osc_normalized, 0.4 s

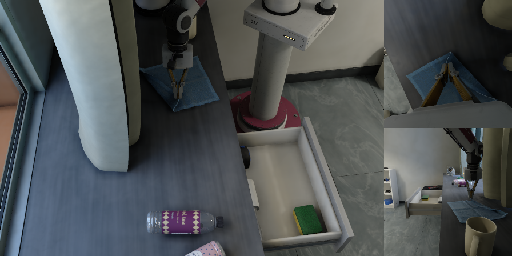R 707 -13 195, 20 9 -97, 64 -76 6, 2. Camera 1349 604 1179, -45 -39 -80, -62 78 -3

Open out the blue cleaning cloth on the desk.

[0.394, -0.129, 0.012, -0.144, -0.164, 0.159, 1.00]
